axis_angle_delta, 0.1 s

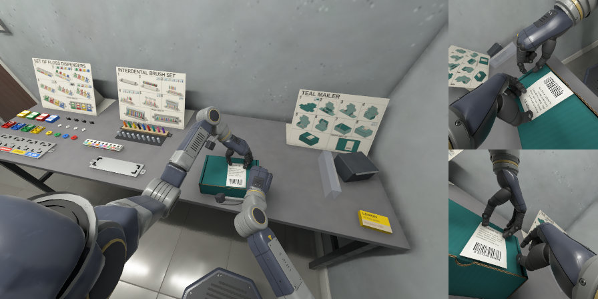R 490 17 99, 58 0 -82, 82 -1 58, 6, tips 14 33 124, 15 64 125, 7 43 74, -10 41 66, -21 39 59. L 532 96 95, -7 -3 -100, -12 99 -2, 44, tips 15 -18 124, 21 -76 125, 4 -77 125, -13 -77 122, -28 -79 109. Base. Camera 104 23 663, 64 20 -74, 30 -96 0

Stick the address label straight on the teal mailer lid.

right position: 0.2 0.0 -0.5; rotation: -0.64 0.71 -0.28 0.3; gripper: 1.1; thumb: 0.1 -0.5 0.1; index: 0.1 0.0 0.0; middle: 0.0 0.0 0.0; ring: 0.0 0.0 0.0; little: 0.0 0.0 0.0
left position: 0.0 0.3 -1.2; rotation: 0.67 0.68 0.31 1.8; gripper: 4.5; thumb: 0.2 0.1 0.0; index: 0.0 -0.1 0.0; middle: -0.1 0.0 0.2; little: 0.0 0.0 0.0
base: 0.0 0.0 0.0
